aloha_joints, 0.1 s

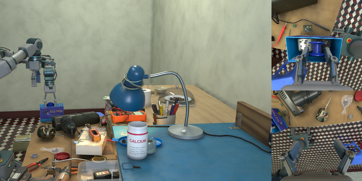R joints 90 63 -56 118 -81 115 -124, 421 -309 963, 0 0 -100, 0 -100 0, 96. L joints 88 28 -92 111 78 -73 5, 441 4 759, 4 -24 -97, -98 -19 1, 46. Torso joints 230. Base. Camera 772 -2019 1323, 11 97 -22, 99 -11 2
[1.542, 0.491, -1.605, 1.944, 1.359, -1.275, 0.081, 0.48, 1.574, 1.096, -0.969, 2.059, -1.409, 2.012, -2.165, 1.00, 0.230, 0.000, 0.000, 0.000]

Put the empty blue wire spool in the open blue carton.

[1.511, 0.488, -1.623, 1.928, 1.322, -1.252, 0.075, 0.42, 1.573, 1.096, -0.969, 2.059, -1.409, 2.012, -2.165, 1.00, 0.230, 0.000, 0.000, 0.000]
